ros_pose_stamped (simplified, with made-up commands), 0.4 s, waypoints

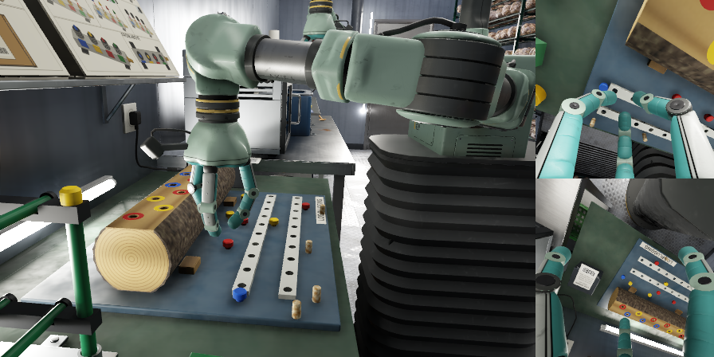R 361 -123 338, 0 0 -100, 0 100 0, 142, tips 0 -82 147, 71 41 147, -71 41 147. L 511 435 121, 0 -1 -100, 84 -55 1, 26, tips 0 21 147, 18 -10 147, -18 -10 146. Base. Camera 392 957 331, 9 -96 -26, -100 -10 2
right_pose: {position: {x: 0.3613, y: -0.1230, z: 0.3381}, orientation: {x: 0.000, y: -1.000, z: 0.000, w: 0.001}}
right_gripper: {position: 0.1421}
right_thumb: {thumb_x: 0.0000, thumb_y: -0.0818, thumb_z: 0.1467}
right_index: {index_x: 0.0707, index_y: 0.0408, index_z: 0.1467}
right_middle: {middle_x: -0.0707, middle_y: 0.0408, middle_z: 0.1467}
left_pose: {position: {x: 0.5107, y: 0.4346, z: 0.1212}, orientation: {x: 0.880, y: 0.475, z: -0.001, w: 0.006}}
left_gripper: {position: 0.0255}
left_thumb: {thumb_x: 0.0000, thumb_y: 0.0206, thumb_z: 0.1467}
left_index: {index_x: 0.0181, index_y: -0.0104, index_z: 0.1468}
left_middle: {middle_x: -0.0180, middle_y: -0.0104, middle_z: 0.1464}
base: {forward: 0.0000, left: 0.0000, turn_left: 0.000}

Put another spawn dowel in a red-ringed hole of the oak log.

right_pose: {position: {x: 0.3615, y: -0.1232, z: 0.3380}, orientation: {x: 0.000, y: -1.000, z: 0.000, w: 0.002}}
left_pose: {position: {x: 0.3906, y: 0.4976, z: 0.0654}, orientation: {x: 0.796, y: 0.605, z: -0.001, w: 0.002}}
left_gripper: {position: 0.0258}
left_thumb: {thumb_x: 0.0000, thumb_y: 0.0205, thumb_z: 0.1466}
left_index: {index_x: 0.0186, index_y: -0.0107, index_z: 0.1469}
left_middle: {middle_x: -0.0182, middle_y: -0.0106, middle_z: 0.1464}
base: {forward: 0.0001, left: 0.0000, turn_left: 0.000}
